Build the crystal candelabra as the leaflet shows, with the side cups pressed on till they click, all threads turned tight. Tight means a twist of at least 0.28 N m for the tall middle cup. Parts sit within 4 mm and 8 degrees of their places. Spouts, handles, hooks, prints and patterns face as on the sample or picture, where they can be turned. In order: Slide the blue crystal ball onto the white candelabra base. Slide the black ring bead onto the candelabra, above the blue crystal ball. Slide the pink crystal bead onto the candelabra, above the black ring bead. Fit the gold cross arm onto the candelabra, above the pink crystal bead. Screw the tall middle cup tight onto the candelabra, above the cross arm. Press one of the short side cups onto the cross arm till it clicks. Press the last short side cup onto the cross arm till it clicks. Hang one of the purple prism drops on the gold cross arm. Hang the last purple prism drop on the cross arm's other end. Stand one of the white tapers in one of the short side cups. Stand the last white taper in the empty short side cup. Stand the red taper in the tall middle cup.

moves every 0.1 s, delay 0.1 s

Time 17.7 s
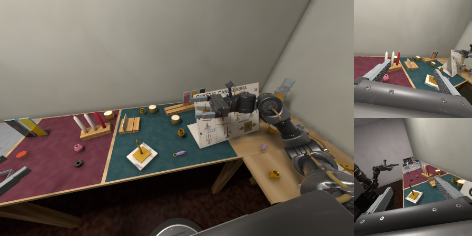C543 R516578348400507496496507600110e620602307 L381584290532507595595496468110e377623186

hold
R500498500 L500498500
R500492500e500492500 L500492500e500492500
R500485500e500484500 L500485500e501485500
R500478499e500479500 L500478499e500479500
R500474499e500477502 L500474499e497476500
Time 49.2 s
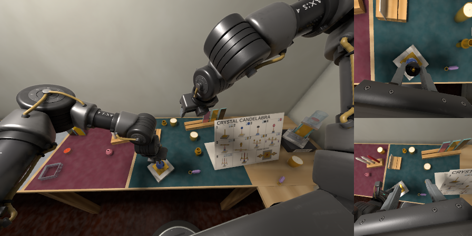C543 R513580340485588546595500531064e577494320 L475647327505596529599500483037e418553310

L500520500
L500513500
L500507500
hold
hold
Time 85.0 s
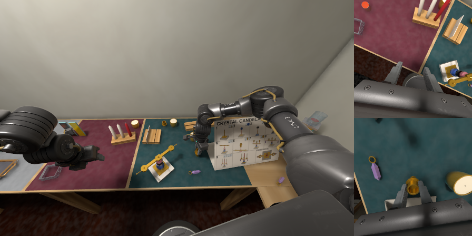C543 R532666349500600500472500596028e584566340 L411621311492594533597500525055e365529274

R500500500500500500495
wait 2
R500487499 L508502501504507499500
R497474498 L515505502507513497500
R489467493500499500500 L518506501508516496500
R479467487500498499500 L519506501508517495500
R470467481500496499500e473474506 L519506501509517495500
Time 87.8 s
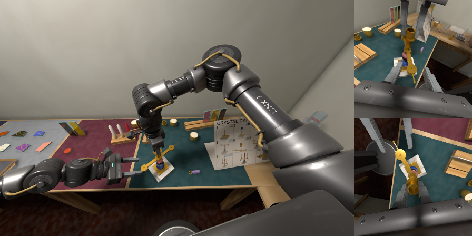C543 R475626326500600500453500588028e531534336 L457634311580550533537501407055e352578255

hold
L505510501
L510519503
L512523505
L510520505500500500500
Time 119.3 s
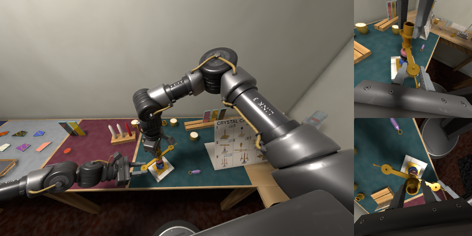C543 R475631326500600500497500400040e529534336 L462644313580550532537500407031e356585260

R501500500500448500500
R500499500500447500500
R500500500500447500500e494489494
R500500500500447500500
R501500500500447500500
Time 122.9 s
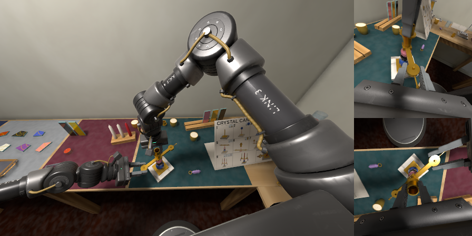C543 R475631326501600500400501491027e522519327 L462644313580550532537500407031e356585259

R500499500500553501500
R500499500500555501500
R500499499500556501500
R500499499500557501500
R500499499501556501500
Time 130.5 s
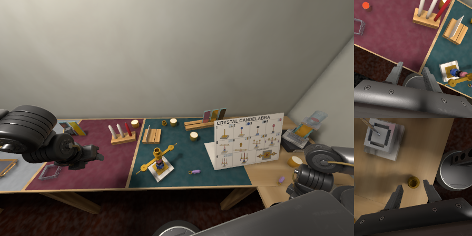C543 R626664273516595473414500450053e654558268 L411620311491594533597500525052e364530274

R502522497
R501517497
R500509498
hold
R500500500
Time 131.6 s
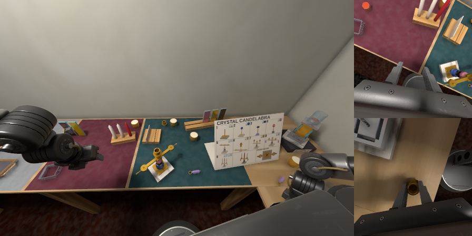C543 R626671272516595473414500450028e653560272 L411620311491594533597500525052e364530274

R500500500
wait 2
R499487500500499501500
R497476503500497501500
R490478510500492503500
R484487517500487505500
R480494522500484506500
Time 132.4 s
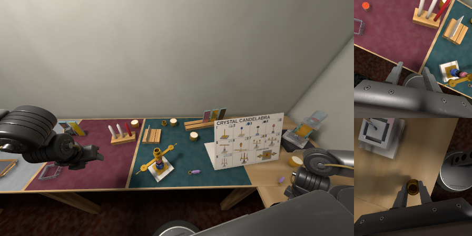C543 R623663277514596475420497440028e653559271 L411620311491594533597500525052e364530275

R480499522499483506500
R487501514499489504500
hold
R499500499501500500500
hold
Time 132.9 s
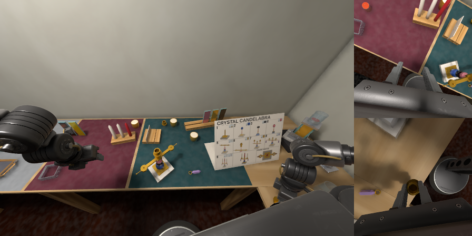C543 R617662282513596477431492428028e652560277 L411620311491594533597500525052e364530274

hold
R491499509500493503500
R482498518500485505500
R477498521500482506500
R476498520500482506500
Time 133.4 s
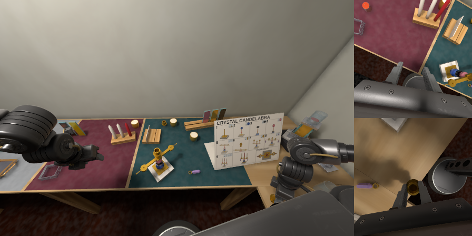C543 R612662287511597479442489420028e649561283 L411620311491594533597500525052e364530274

R476497519501481506500
R476496518501482505500
R476495518501482505500
R475495517501482505500
R475495517502482506500
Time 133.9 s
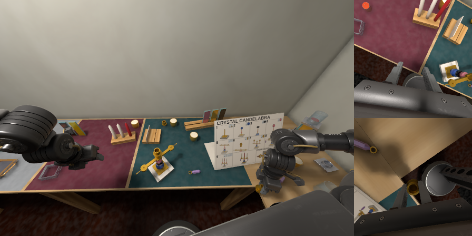C543 R598660298508598484477486404028e643563295 L411620311491594533597500525052e364530274

R474494517502481505500
R475493516501481505500
R474493516501482505500
R474493515502482504500
R473492514503481504500e482494524
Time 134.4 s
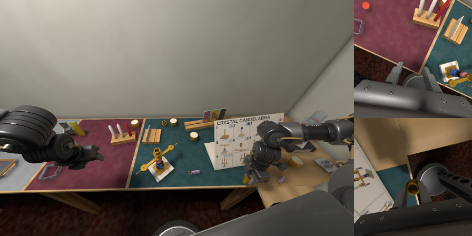C543 R585657306504599488509488401028e636564306 L411620311491594533597500525052e364530274

R473491514502481504500e480490525
R473491515502482504500e482492522
R473491514502482504500e480496520
R473491513503481504500e479492520
R473491513503481504500e478488520
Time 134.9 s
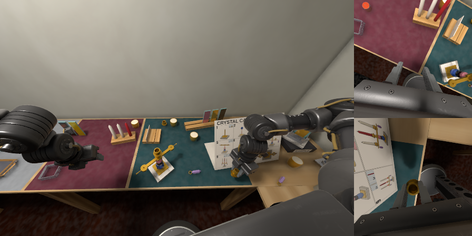C543 R569652314500600493546494411028e625560319 L411620311491594533597500525052e364529274

R472490513503482503500e479489520
R472490513503482503500e478492518
R472490513503481503500
R472490512503481503500
R472490512504482503500
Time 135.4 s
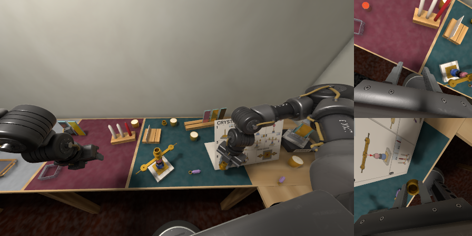C543 R556646320496600498571501430028e613555328 L411620311491594533597500525052e364529274

R472490512504482502500
R472490511504481502500
R472490511504481502500
R472490511504482502500
R472490511505482502500
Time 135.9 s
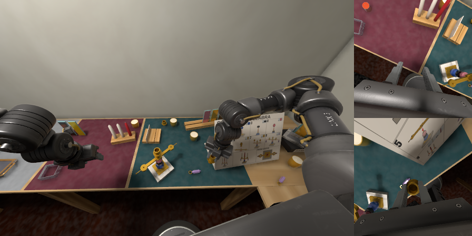C543 R539641327492600503592509462028e601552335 L411620311491594533597500525052e364529274

R472491510505481502500
R472491510505482501500
R472490510505482501500
R472490509505481501500e476492507
R472491508505481501500e477491506
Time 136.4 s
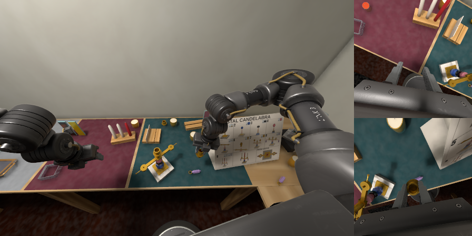C543 R524636332488599509599513497028e589549339 L411620311491594533597500525052e364529274

R473492508505482501500
R473492508505482501500
R474492508506482500500
R474493508506482500500
R474493507506482500500
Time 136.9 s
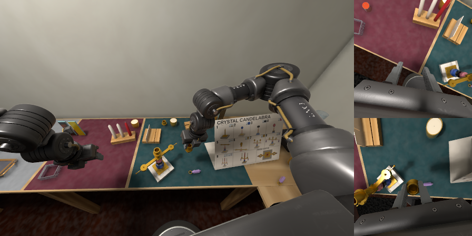C543 R510632337483598513594512532028e577545342 L411619311491594533597500525052e364529274

R474493506506482500500
R474494506507482500500
R475494506507482500500
R476495505507483499500
R477497504506483499500
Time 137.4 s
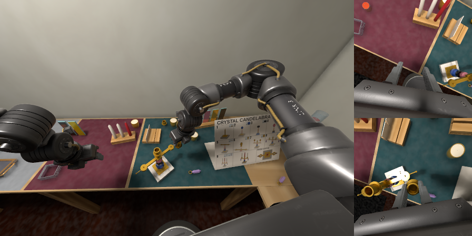C543 R496629340479596519578505562028e566544343 L411620311491594533597500525052e364529274

R481503503505486499500e484500501
R487509502504490500500
R494508501
hold
R501500500500500500500
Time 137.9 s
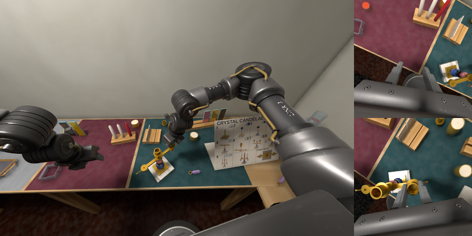C543 R490632341477595521568501574028e561546343 L411621311491594533597500525052e365530274

hold
hold
R499504500
R499507501
R500506501
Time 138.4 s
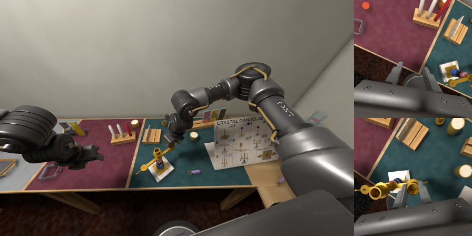C543 R490633341477595521568500574028e561547344 L411620311491594533597500525052e364530274

hold
R501504500499500499500
hold
hold
R501501500
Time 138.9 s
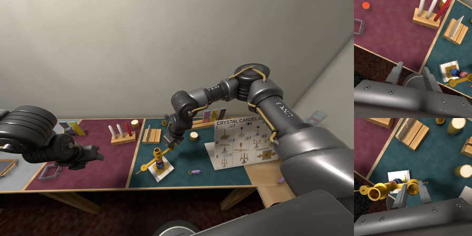C543 R490633341477595521568500574028e561547344 L411621311491594533597500525052e364530275

R501498500
hold
R500498500
hold
hold
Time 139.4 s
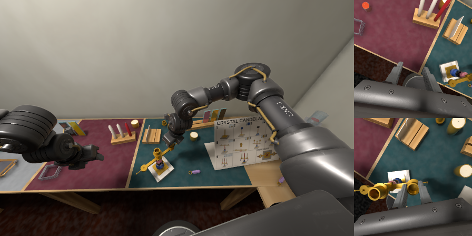C543 R490633341477595520568501574028e561547343 L411620311491594533597500525052e364530274

R499503500
R499506501
hold
hold
hold
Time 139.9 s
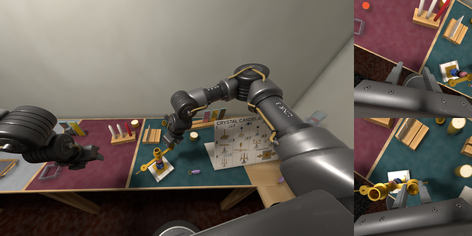C543 R490634341477595520568500574028e560548344 L411620311491594533597500525052e364530275

R500501501
R500498501
hold
R500498500
hold
hold
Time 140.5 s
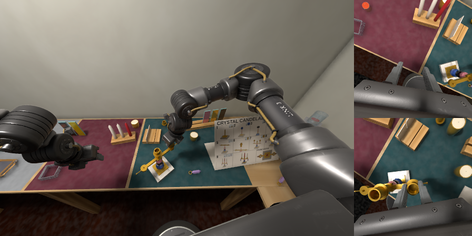C543 R490633341477595520568501574028e561547343 L411620311491594533597500525052e364529274

R500503500
R500506500
hold
hold
hold
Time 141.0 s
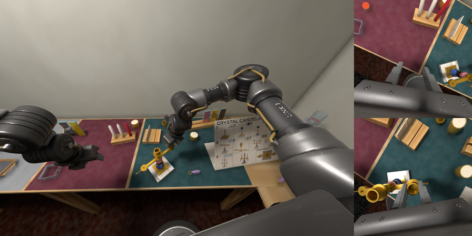C543 R490634341477595520568500574028e560548343 L411620311491594533597500525052e364530274

R500504499
R500507499
R500509499
R499511499
R499514500
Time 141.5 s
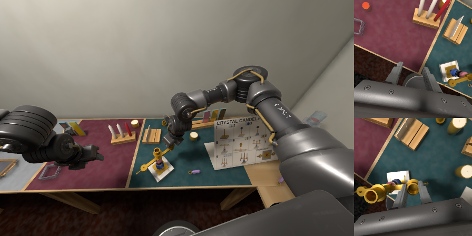C543 R490636342477595522568500573028e560550344 L411620311491594533597500525052e364530275

R499517500
R499518500
hold
R499517499
hold
R499516499
R500512499
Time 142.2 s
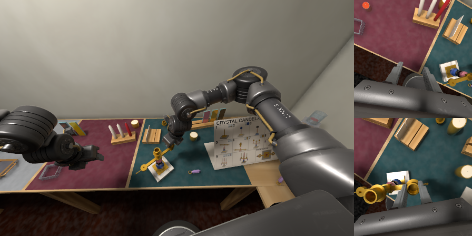C543 R490636343477595521568500573028e560550345 L411620311491594533597500525052e364530275

R500507499
R500503499
R500500499
R500499499
hold
